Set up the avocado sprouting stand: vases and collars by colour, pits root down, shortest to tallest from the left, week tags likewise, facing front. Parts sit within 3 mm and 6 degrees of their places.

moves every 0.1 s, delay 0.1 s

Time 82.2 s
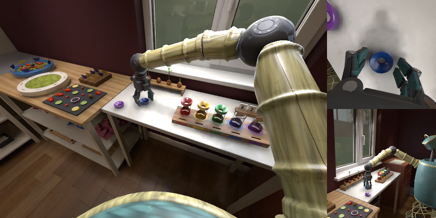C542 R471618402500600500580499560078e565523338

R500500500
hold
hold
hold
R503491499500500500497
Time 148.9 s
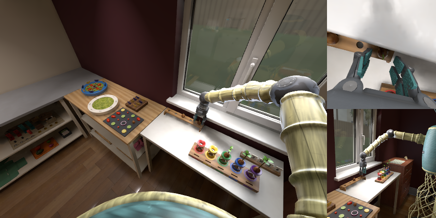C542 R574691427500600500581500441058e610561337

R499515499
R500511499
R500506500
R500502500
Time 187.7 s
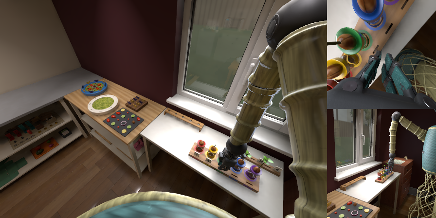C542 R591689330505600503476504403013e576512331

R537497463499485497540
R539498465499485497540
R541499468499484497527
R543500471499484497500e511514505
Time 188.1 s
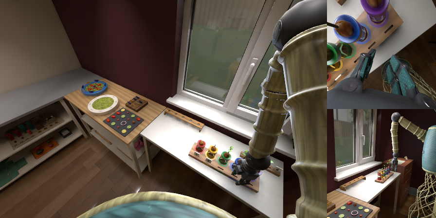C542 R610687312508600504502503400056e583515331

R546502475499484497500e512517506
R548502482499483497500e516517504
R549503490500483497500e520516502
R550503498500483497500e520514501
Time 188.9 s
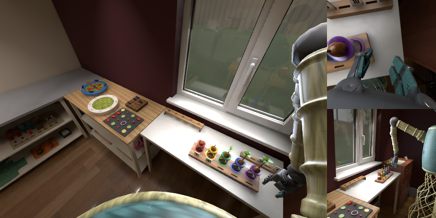C542 R652689306512599509551501414056e602524329

R542502531501485497500e520506494
R540503533501485497500e517507496
R536505534501485498500e514513499
R532508531501486498500
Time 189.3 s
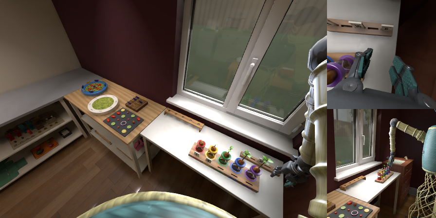C542 R670691320513598513570500429056e610528327

R523510524502489498500
R513511516502493498500
R505507507501496499500
hold
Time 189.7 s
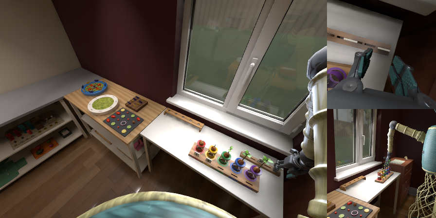C542 R679695328513598516579500439056e613533328

R499499500
hold
R499501501
R500507502
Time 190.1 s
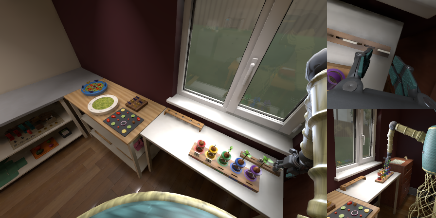C542 R679695329513598517580500440056e614534328

R502514503
R502518503
R502518503
R501513502
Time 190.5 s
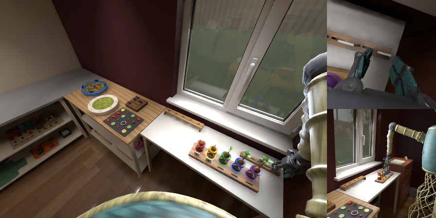C542 R680700330512598517580500440056e615539329

R500507501
R499503500
hold
hold
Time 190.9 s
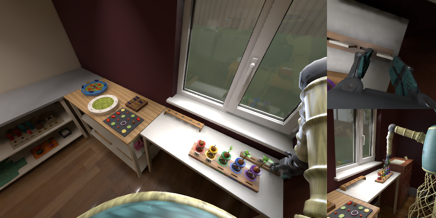C542 R680705331513598517580500440056e616543330

R500499500500500500470
hold
hold
hold
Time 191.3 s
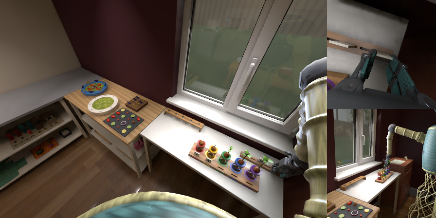C542 R680705331513598517580500440035e616543330

hold
hold
R500493500
R499485499
R495481496
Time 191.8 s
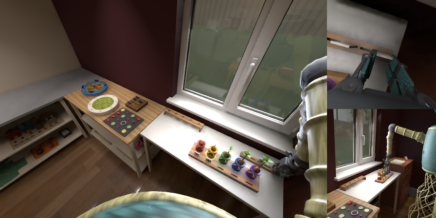C542 R680703331513598517580500440035e616542329

R490482491500500499500
R480484482501500498500
R469488473501499498500e478490507
R462492468501499498500e466499516
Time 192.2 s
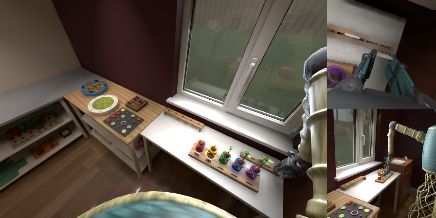C542 R674696325514597518580499440035e612534329

R458495467502499497500e461508520
R457497468502499497500e457514522
R455499471502498497500e456517521
R453500476502498497500e454517520
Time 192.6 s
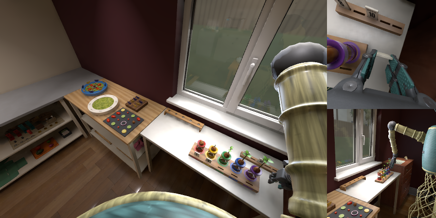C542 R656694311518596521581497442035e596537337

R450500482502499496500e450518518
R448500491502499496500e445517515
R447499501502498496500e441511511
R448499511502499497500e457494502
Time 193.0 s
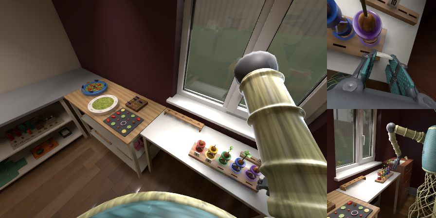C542 R634693305524594525582494443035e573544345

R450500519502499497500e473478496
R453501525502499497500e482473493
R455501529502499498500e487474492
R455501531502499498500e489477492
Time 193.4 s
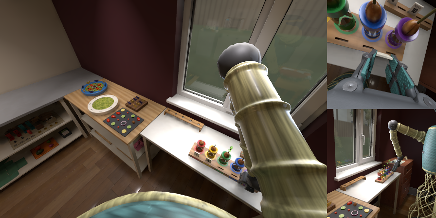C542 R613693314529592528582491444035e557539345

R456502532502498498500e490481493
R460505531502499498500e493488495
R466508529502499499500e499493498
R476512521e507502501
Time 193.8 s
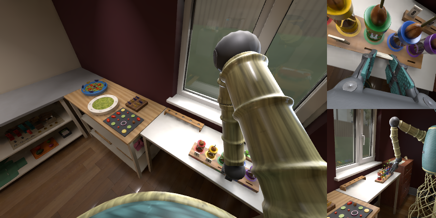C542 R595695328532590530583489445035e551531342

R486513513501500500500e512507503
R494509505e510506502
Re505502501
hold
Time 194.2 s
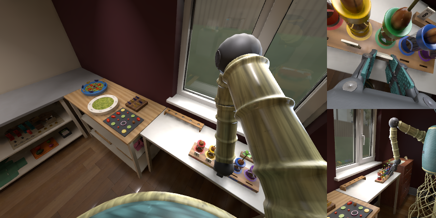C542 R589699332532589531583490445035e554532342

hold
hold
hold
R501500500
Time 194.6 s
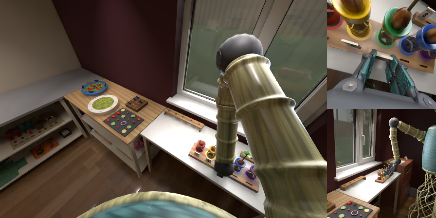C542 R589700332532589531583490445035e554533343

hold
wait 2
R500501500e504501500
R501503500500499500500e510504500
R501504500e513503501
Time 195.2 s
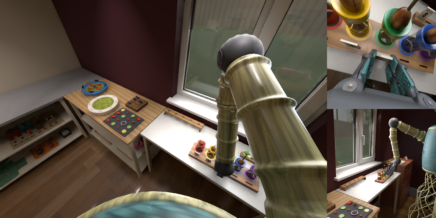C542 R590700332532589531583490445035e555533343

R499502499e513501500
R498502498e510501500
R498502497e504502500
R498501498497500501500e504497499
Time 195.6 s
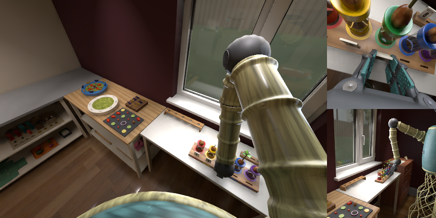C542 R589700332532589532583490446035e560533343

R500499502493500504500e509489495
R500499503491501506500
R501499504492501506500
R500499505492501505500
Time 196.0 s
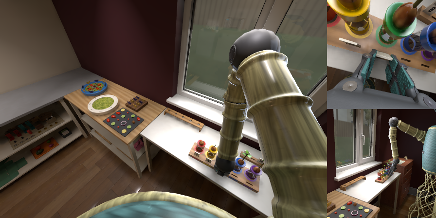C542 R590700333526594522584490446035e564528341

R501500505494501506500
R503500503497501507500
R504502502499500508500
R504504501501500507500
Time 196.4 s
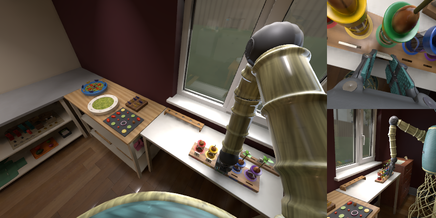C542 R590701334516597515584495446035e577525338

R503505500502500504500
R501505500502500503500
R500505500
R501506500
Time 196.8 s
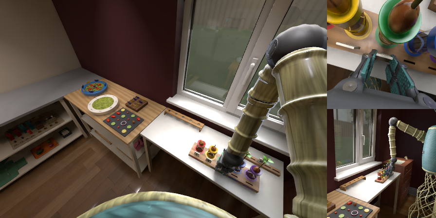C542 R591702334511598517584500446035e586526336

R501506500
R500505500
hold
hold
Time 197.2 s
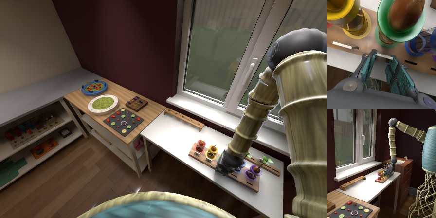C542 R592704334511598518584500446035e588529336

R500500500500500500500
hold
hold
hold
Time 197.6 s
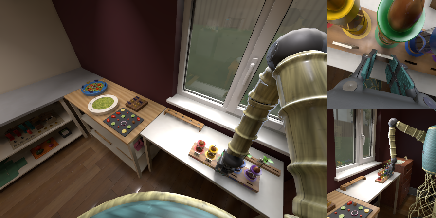C542 R591704334511598518584500446035e588529336

R500500500500500500512
hold
hold
hold
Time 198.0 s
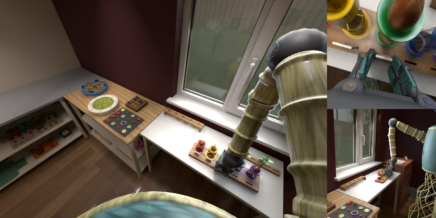C542 R591704334511598518584500446047e588529336

R499498500
R499492498
R498483497499500500500
R496470495
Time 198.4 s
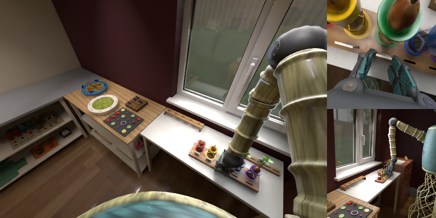C542 R591702333511598518584500446047e588527336

R495460494
R496452496
R498447498
R502446504
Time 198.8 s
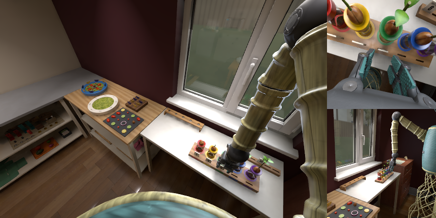C542 R590680331511598518584500446047e582504324

R505448511
R511453522499501501500
R517461532498501501500
R522474541497501502500
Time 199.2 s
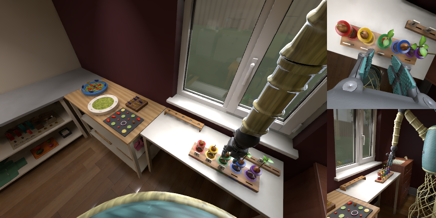C542 R593662338511598517584500445047e578489313

R525486545496501502509
R529500545496502503500
R531512542496502503500
R535522532495502503500
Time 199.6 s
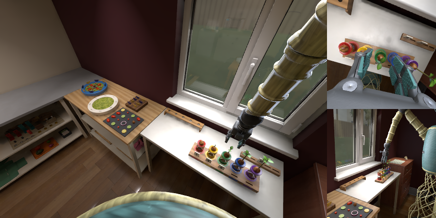C542 R605658357507599511582500443056e579487311

R538529522496502503500
R541533510497502502500
R543535500498502501500
R542535493499501501500
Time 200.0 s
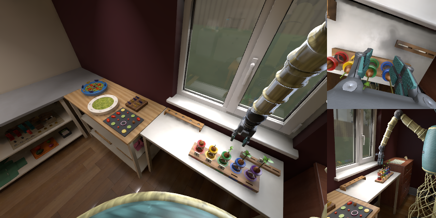C542 R622671365503600504581500441056e593502319

R541535490499500501500
R538535488499500501500
R533534488
R523529491
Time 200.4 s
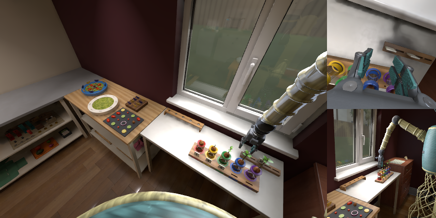C542 R639686361501600502580500440056e610516321

R512521495500501499500
R504511498
hold
hold
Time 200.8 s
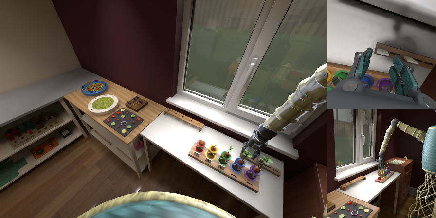C542 R644694359501600501580500440056e617525322

hold
hold
R499500500
R498499500
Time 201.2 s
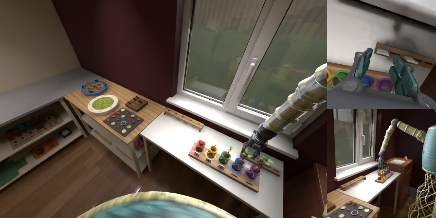C542 R644694359501600501580500440056e617525322

hold
hold
hold
R500508500
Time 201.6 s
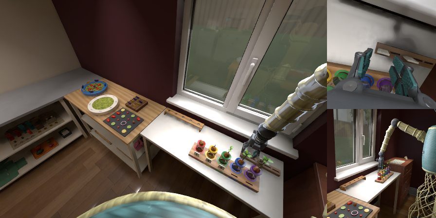C542 R644694359502600501580500440056e617525322

R500516499500499500500
R500520500
R500519501
R499514499
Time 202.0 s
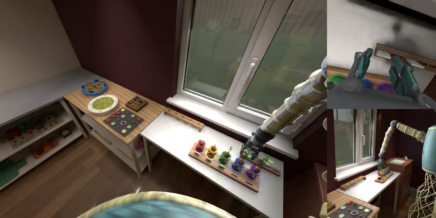C542 R644702359501600501580500440056e618532324

R499507499
R500502500
R500500500
hold
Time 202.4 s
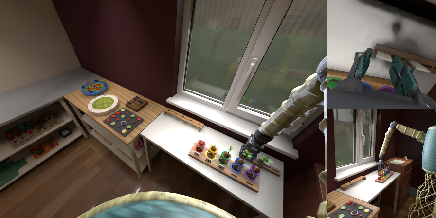C542 R644704359501600501580500440056e619534325

R499500500500500500470
hold
hold
R500499500
hold
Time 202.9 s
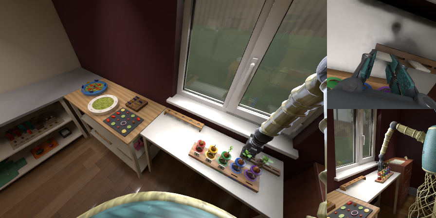C542 R644704359501600501580500440035e619534325

hold
hold
hold
R499492500
R499484500
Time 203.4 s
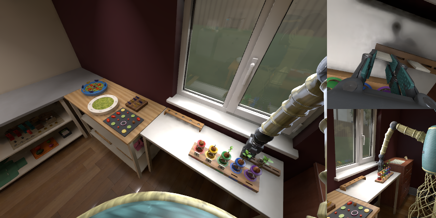C542 R644704359501600501580500440035e619534324

R499474500
R499466499
R497456499
R495450498
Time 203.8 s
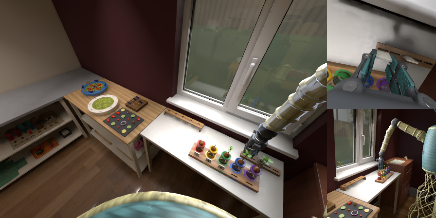C542 R643688359501600502580500441035e616520320

R493447496
R490447494
R485448491
R480452487500500500500
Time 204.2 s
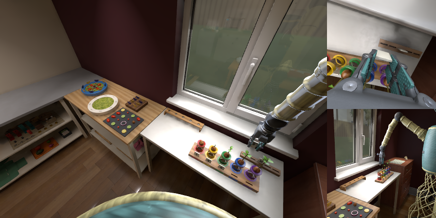C542 R639666356502600502580500441035e608501311

R474457482501499499500
R469463476501499498500
R467471470501499497500
R466479465502499496500
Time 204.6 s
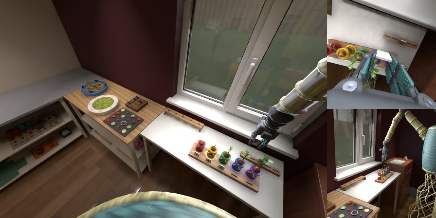C542 R629651348504600504581499441035e598487303

R467487461503498495500
R470494458503497494500
R473504459503498494500
R476513464503498494500
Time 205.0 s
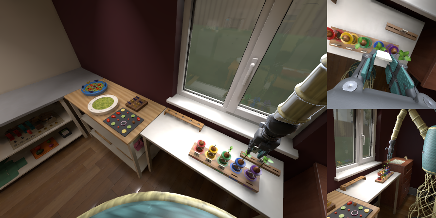C542 R615646330512599509583495444035e585476296

R482524476503498495500
R489534487502499496500
R494545495501499497500
R497552499501499498500
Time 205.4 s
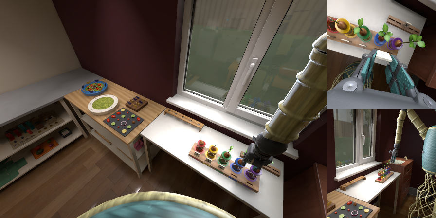C542 R608658321519597513583491445035e580481305

R498554501
R499553501502500499500
R499552501
R500550501501499498500
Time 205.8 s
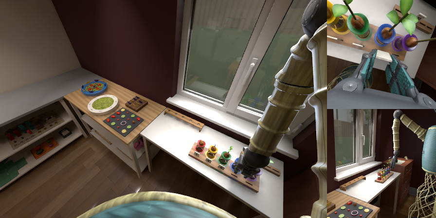C542 R607682321521597515583490445035e585504323

R500541500501499498500
R499530500
R499516500
hold
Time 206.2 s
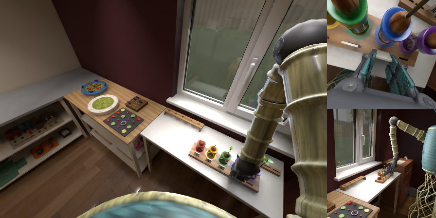C542 R608698321523596516584489446035e588524334

hold
hold
hold
R500502500
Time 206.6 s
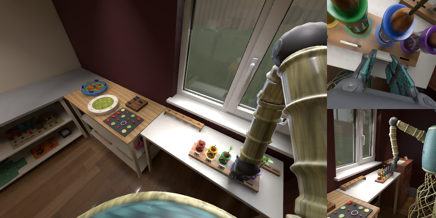C542 R608698322523596516584489446035e589525335

R499504500
R498504499
R498502498
R498501497
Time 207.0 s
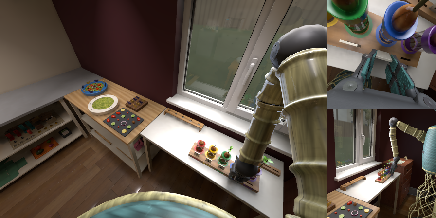C542 R607700321523596517584489446035e589527335

R498501497
R499500499497500502500
R499499501493501504500
R500499504491501506500
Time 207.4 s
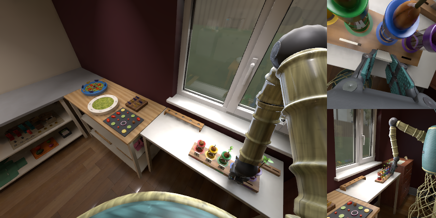C542 R607700321520597512583489446035e589526335

R501499505492501505500
R501499505493501505500
R501499504495501505500
R502501503499500506500
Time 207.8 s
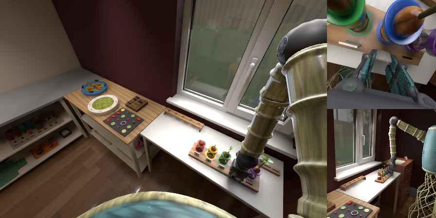C542 R607700323513599501583489446035e590524333

R503503501503500506500
R503505501504500505500
R502506500503500504500
R501506500502500502500
